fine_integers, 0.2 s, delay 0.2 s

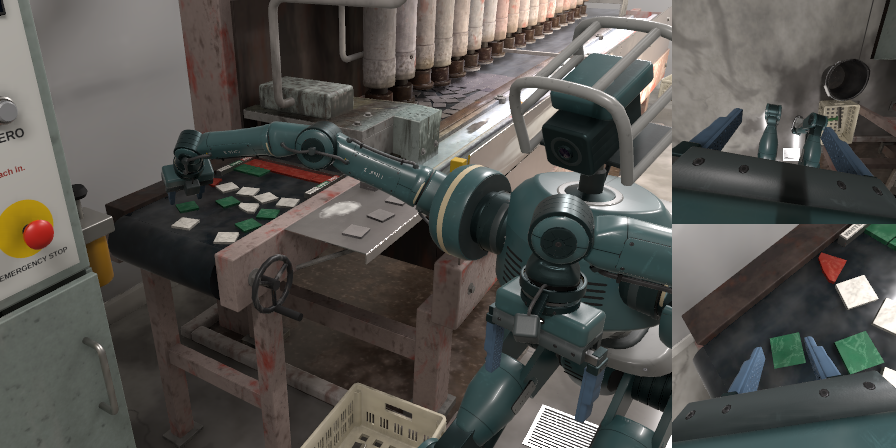R 294 -873 836, -17 -59 -79, -96 28 0, 57. L 395 133 930, 0 0 -100, 0 -100 0, 110. Base. Camera 955 395 1433, -61 -66 -44, -73 68 -2
29352,-87336,83564,15447,-20482,5240,5660,39487,13258,92991,31404,8,-4,11000,0,0,0

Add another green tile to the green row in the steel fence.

29021,-88121,81534,15351,-20540,5207,5660,39495,13217,92990,31411,10,-9,11000,-1,4,0
